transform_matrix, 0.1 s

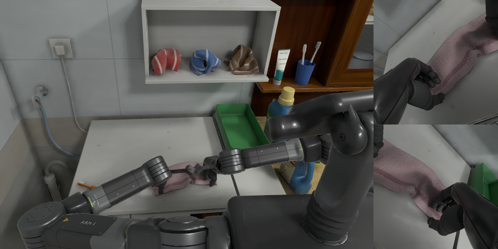R 470 99 21, 4 1 -100, 98 22 4, 20, tips 15 29 124, 21 65 125, 4 64 125, -12 65 122, -27 67 110. L 438 279 22, 3 1 -100, -100 -9 -3, 20, tips 15 -29 125, 21 -64 125, 4 -64 125, -13 -65 121, -28 -67 109. Base. Camera -252 249 786, 81 -7 -58, -6 -100 3
right matrix: -0.217 0.975 0.040 0.470 0.976 0.216 0.014 0.099 0.005 0.042 -0.999 0.021; gripper: 0.020; thumb: 0.015 0.029 0.124; index: 0.021 0.065 0.125; middle: 0.004 0.064 0.125; ring: -0.012 0.065 0.122; little: -0.027 0.067 0.110
left matrix: 0.092 -0.995 0.034 0.438 -0.996 -0.092 0.006 0.279 -0.003 -0.035 -0.999 0.022; gripper: 0.020; thumb: 0.015 -0.029 0.125; index: 0.021 -0.064 0.125; middle: 0.004 -0.064 0.125; ring: -0.013 -0.065 0.121; little: -0.028 -0.067 0.109
base: 0.000 0.000 0.000

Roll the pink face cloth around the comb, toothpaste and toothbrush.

right matrix: -0.216 0.976 0.040 0.470 0.976 0.216 0.014 0.098 0.005 0.042 -0.999 0.016
left matrix: 0.092 -0.995 0.032 0.438 -0.996 -0.092 0.005 0.279 -0.002 -0.032 -0.999 0.015; thumb: 0.015 -0.030 0.125; index: 0.021 -0.065 0.125; middle: 0.004 -0.064 0.126
